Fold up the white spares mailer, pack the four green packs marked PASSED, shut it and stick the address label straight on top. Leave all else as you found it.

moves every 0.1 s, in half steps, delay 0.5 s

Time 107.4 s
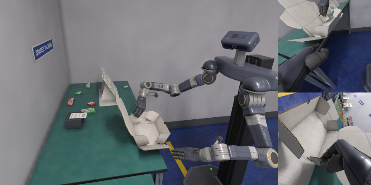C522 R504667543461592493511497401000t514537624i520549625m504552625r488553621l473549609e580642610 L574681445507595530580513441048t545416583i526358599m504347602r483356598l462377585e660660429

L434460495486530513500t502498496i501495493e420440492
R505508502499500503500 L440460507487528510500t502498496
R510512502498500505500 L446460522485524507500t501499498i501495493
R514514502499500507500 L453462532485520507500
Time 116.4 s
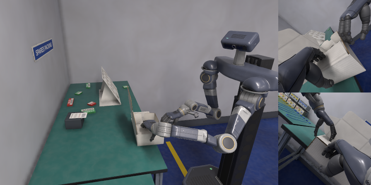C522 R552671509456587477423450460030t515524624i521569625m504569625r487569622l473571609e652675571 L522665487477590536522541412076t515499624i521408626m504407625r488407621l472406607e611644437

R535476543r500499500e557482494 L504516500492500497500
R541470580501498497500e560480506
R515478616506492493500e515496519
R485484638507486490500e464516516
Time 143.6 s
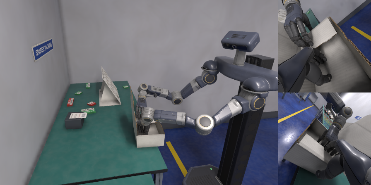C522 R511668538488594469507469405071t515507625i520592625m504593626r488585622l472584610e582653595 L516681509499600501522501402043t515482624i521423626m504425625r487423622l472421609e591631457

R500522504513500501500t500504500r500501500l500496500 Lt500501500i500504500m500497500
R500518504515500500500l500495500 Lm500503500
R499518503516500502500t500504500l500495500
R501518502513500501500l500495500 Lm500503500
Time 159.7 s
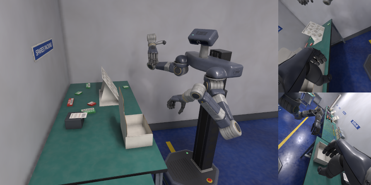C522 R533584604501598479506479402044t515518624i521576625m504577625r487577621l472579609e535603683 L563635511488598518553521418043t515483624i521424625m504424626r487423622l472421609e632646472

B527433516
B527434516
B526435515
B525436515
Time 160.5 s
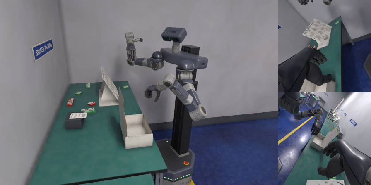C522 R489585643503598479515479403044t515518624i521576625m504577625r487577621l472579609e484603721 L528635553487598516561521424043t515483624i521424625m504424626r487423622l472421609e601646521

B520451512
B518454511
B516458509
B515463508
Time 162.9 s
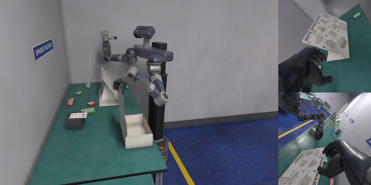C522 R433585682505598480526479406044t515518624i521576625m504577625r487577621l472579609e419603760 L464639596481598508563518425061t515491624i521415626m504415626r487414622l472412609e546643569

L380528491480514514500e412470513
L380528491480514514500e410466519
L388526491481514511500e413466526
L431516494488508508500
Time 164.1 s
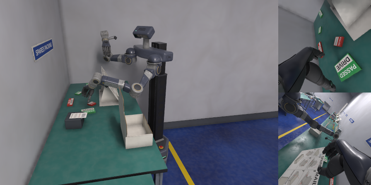C522 R433585683505598480526479406044t515518624i521576625m504577625r487577621l472579609e419603760 L401655590463592484540500408096t515511623i521398625m504396625r487396621l473399604e501629571

hold
hold
hold
L502544499
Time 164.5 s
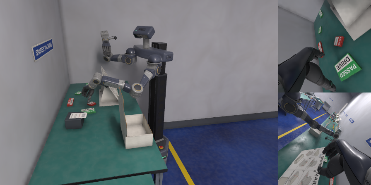C522 R433585682505598480526479406044t515518624i521576625m504577625r487577621l472579609e419603760 L401655590463591483540500408096t515511623i521398625m504396625r487396621l473399604e500629571

L501588497
L504598498
L504586498
L503568501e506524513
L503550501
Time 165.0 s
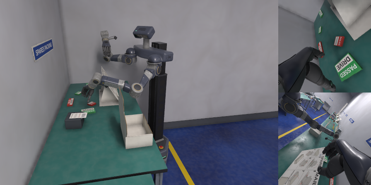C522 R433585682505598480526479406044t515518624i521576625m504577625r487577621l472579609e419603760 L400655589463591483540500408096t515511623i521398625m504396625r487396621l473399604e500629571

L502526499
L503508501
hold
hold
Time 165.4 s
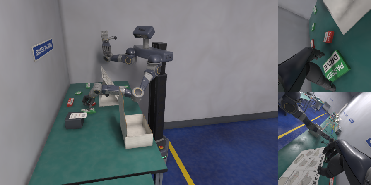C522 R433585682505598480526479406044t515518624i521576625m504577625r487577621l472579609e419603760 L400676589463591484540500408096t515511623i521398625m504396625r487396621l473399604e502638575

hold
hold
hold
L503496501
hold
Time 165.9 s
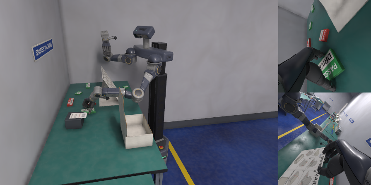C522 R433585682505598480526479406044t515518624i521576625m504577625r487577621l472579609e419603760 L401681589463591483540500408096t515511623i521398625m504396625r487396621l473399604e503641576

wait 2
Lt500492501i500503500m500506500r500506500l500505502
Li500503500
Lm500506500r500506500l500505502
Lt500496500i501498499m500506500r500506500l499505502
Lt500496500i501492498m500505500r500506500l499506502
Lt500496500m500505500r500506500l499506501
Lt500496500m500505500r500506500l500503500
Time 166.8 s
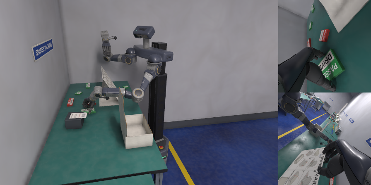C522 R433585682505598480526479406044t515518624i521576625m504577625r487577621l472579609e419603760 L401681589463591483540500408096t515509624i521399626m504397625r487397621l473400605e503640576

Lt500496500i500497499m500505500r500506500l499499499
Lt500496500m500501500r500506500l499497498
Li500502500m500501500r500496500l499488497
Lt500487501i500506502m500504500
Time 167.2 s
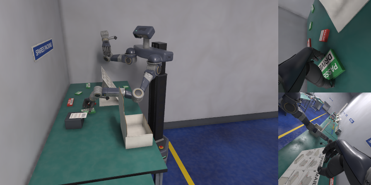C522 R433585682505598480526479406044t515518624i521576625m504577625r487577621l472579609e419603760 L401681589463591483540500408081t515501625i521404627m504405625r487405621l473411609e503640576

Lt501479500i499510503m500507500
L503486501t501477499i499508502m500508500
L503464501i500507501m501511499r500501500l499498499
L502436499t500481498i500510501r500502500l499500500
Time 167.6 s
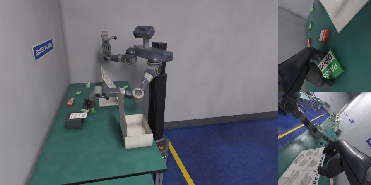C522 R433585682505598480526479406044t515518624i521576625m504577625r487577621l472579609e419603760 L401681589463591483540500408080t515498624i521397625m504408625r487413621l473418611e503640576

L502408499i500511502m501511499r500503500
L503392501t500481498i500511501m500512499l499500500e486446478
L503388501l500499500
L503416501
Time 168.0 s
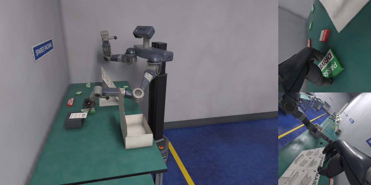C522 R433585682505598480526479406044t515518624i521576625m504577625r487577621l472579609e419603760 L401680589463591484540500408071t516492625i521403627m503409625r487407621l473408608e503640576

L502460504
L503490501
hold
hold
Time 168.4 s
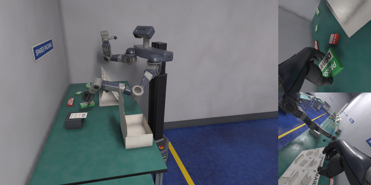C522 R433585682505598480526479406044t515518624i521576625m504577625r487577621l472579609e419603760 L401662589463591483540500408070t516491625i521404627m504409625r487410621l473410609e501632572

hold
hold
L502500499
hold
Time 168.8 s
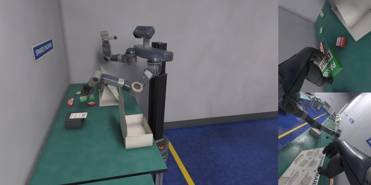C522 R433585682505598480526479406044t515518624i521576625m504577625r487577621l472579609e419603760 L401651589463591484540500408070t516492625i521404627m504409625r487410621l473409609e500627571

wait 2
L503442501
L503386501t499480498m500511499e479436492
L503364503e475420494
L503366503e472418502
L503366501e473414508
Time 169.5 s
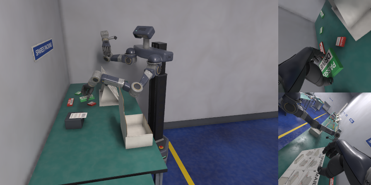C522 R433585682505598480526479406044t515518624i521576625m504577625r487577621l472579609e419603760 L401651589463591483540500408070t516492625i521404627m504409625r487410621l473409609e500627571

Re499498498 L504368498e473410514
L514370492500496500500e484412514
L529378481500490500500e501424508
L556402459500478500500e531448486
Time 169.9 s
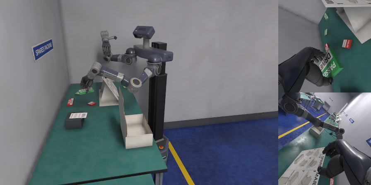C522 R433585682505598480526479406044t515518624i521576625m504577625r487577621l472579609e419603760 L401632589463591483540500408070t515492625i521405627m504409625r487410621l473409609e496616569

L579432438500468500500e563474465
L597466423500462500500e580498453
L602488419500460500500e589514453
L602498419500458500500e596516459
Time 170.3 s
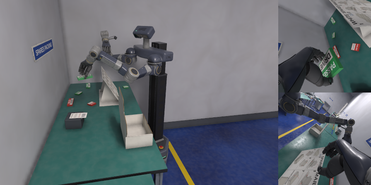C522 R433585682505598480526479406044t515518624i521576625m504577625r487577621l472579609e419603760 L402603588463591483541500409070t515492625i521405627m504409625r487410621l473409609e492597571

L603498421500458500500e595514468
L603498421500458500500e590512477
L603498421500460500500e587510485
L603500421499460498500e586508492
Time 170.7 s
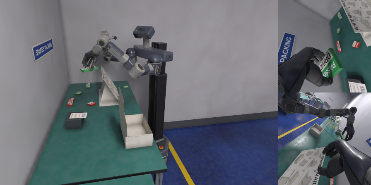C522 R433585683505598480526479406044t515518624i521576625m504577625r487577621l472579609e419603760 L417587576468591476560500420070t515492625i521405627m504409625r487410621l473409609e504590565

L602500419499458498500e580508497
L600498420500458500500e578506502
L600498420500458500500
L600498420500460500500
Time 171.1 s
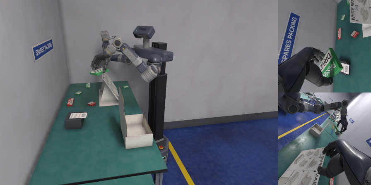C522 R433584682505598480526479406044t515518624i521576625m504577625r487577621l472579609e419603760 L440587558476591466582500443070t515492625i521405627m504409625r487410621l473409609e525593558

L600498420499460498500t501480498
L600508420499458498500e559502515
L595522424500460500500e560514517
L581554437500468500500e553540516
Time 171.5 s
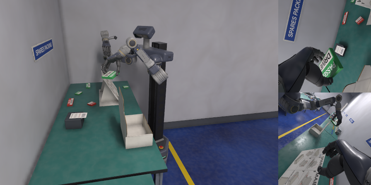C522 R433584682505598480526479406044t515518624i521576625m504577625r487577621l472579609e419603760 L462587540488591461596500471070t515492625i521405627m504409625r487410621l473409609e544595557

L560588453499476498500e548564518
L534614474499486498500
L513624490500494500500
L504628498e521592528
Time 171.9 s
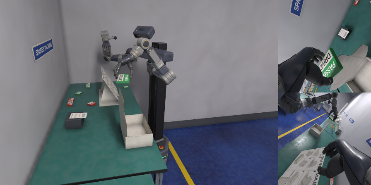C522 R433585682505598480526479406044t515518624i521576625m504577625r487577621l472579609e419603760 L485588521501591459600500502070t515492625i521405627m504409625r487410621l473409609e558597559

L502628504e517590534
L502628504e511588539
L502626504e506584543
L502620504e504576544
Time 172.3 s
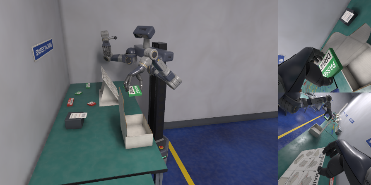C522 R433584682505598480526479406044t515518624i521576625m504577625r487577621l472579609e419603760 L499606510509591460598500521070t515492625i521405627m504409625r487410621l473409609e568609563

L499612503e499566542
L501602502e497556541
L501596502e496550539
L501590502e494544536
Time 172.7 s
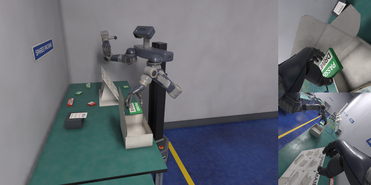C522 R433584682505598480526479406044t515518624i521576625m504577625r487577621l472579609e419603760 L499635510509591461598500522070t515492625i521405627m504409625r487410621l473409609e572630571

L501580502e492538532
L503558501e494526525
L503536501e496516515
L501516502e499508507
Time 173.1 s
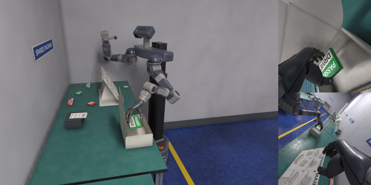C522 R433584682505598480526479406044t515518624i521576625m504577625r487577621l472579609e419603760 L499660510509591461598500522070t515492625i521405627m504409625r487410621l473409609e572645580

Le501502502
hold
hold
Lt501490500i500505501m500505500
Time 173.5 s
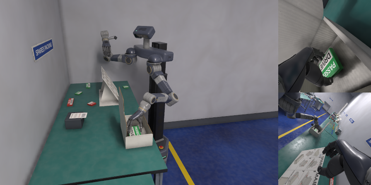C522 R433584682505598480526479406044t515518624i521576625m504577625r487577621l472579609e419603760 L499678510509591461598500522070t515492625i521405627m504409625r487410621l473409609e570653587

Lt500499500i500499500m500500501
Lt500501500i500498500m500498500r500498500l500499499
Lt500503500i500498500m500497500r500497500l500497499
Lt500503500i500497500m500495500r500495500l500496498
L501502502t500512500i500496499m500490500r500490500l500491496
Li500495499m501489501r500492500l500494497
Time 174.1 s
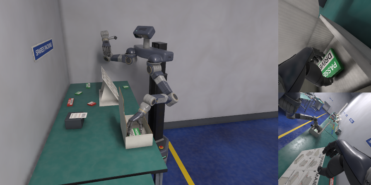C522 R433585682505598480526479406044t515518624i521576625m504577625r487577621l472579609e419603760 L499679510508591460598501522070t515493625i521404627m503410625r487410621l473409609e570654588

Lm501493500
Li500498499m501499500
Li500501501
Li500503501m500502500l499498499
